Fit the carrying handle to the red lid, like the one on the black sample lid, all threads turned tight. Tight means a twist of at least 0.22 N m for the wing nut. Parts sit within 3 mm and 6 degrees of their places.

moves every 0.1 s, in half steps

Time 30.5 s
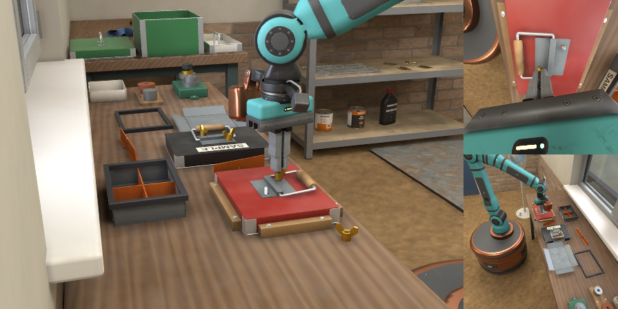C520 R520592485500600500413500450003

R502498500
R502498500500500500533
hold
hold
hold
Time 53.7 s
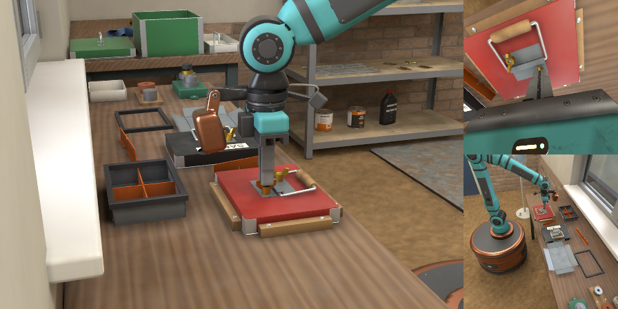C520 R513592471501600500517500402003

R502498500500540502500
R502498500500582502500
R502498500500614502500
R502498500500620500500
R502498500500622500500
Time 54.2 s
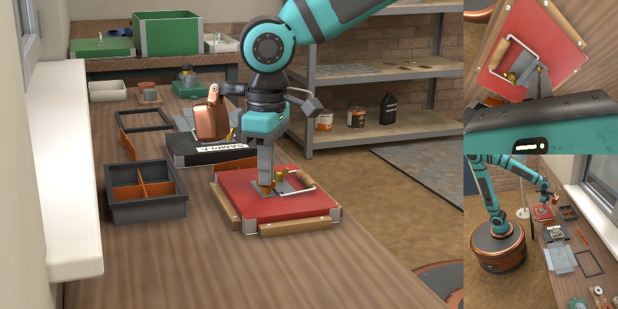C520 R513592471500600499454500411003

R502498500502622500500
R502498500502618500500
R502498500502612500500
R502498500500600500500
R502498500500584500500
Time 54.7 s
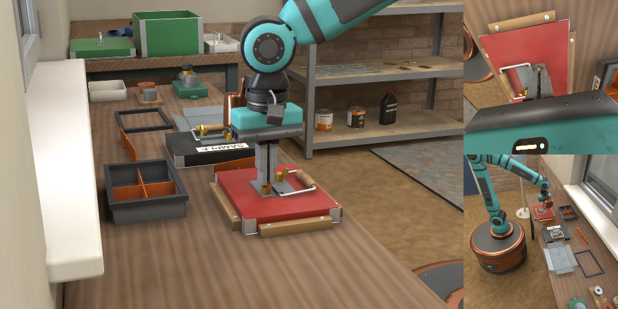C520 R513592471500600500403500475004

R502498500500554500500
R502498500500528500500
hold
hold
hold
R502498500500504500518
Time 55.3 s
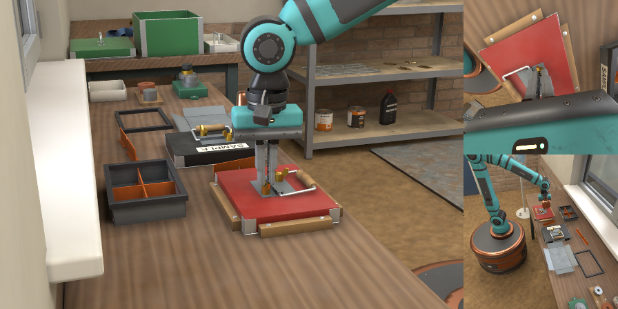C520 R513592471500600500400500491006

hold
hold
hold
hold
hold
R502484500
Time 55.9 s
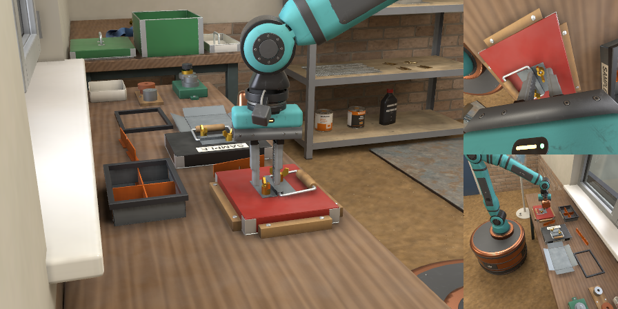C520 R513592471500600500400500493024

R502466500
R502432500
R502406500
R502392500
R502400500
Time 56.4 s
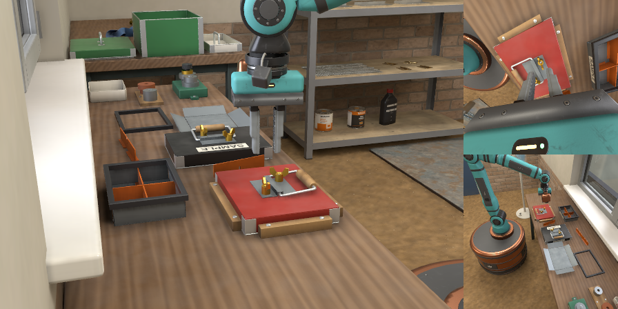C520 R513576471500600500400500493024

R502424500
R502450500
R502472500
hold
hold
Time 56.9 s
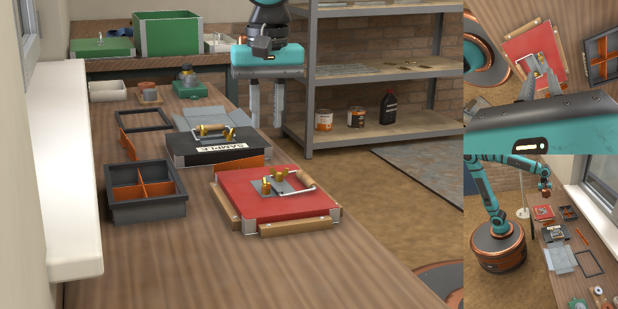C520 R513567471500600500400500493024

hold
hold
hold
hold
hold
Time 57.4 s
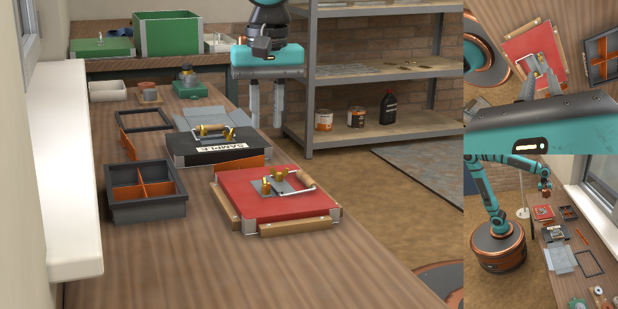C520 R513567471500600500400500493024

hold
hold
hold
hold
hold
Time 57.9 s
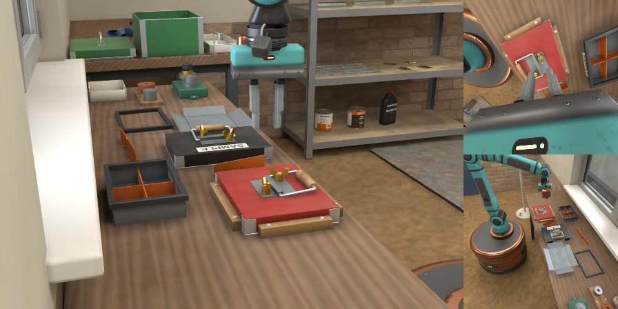C520 R513567471500600500400500493024

done
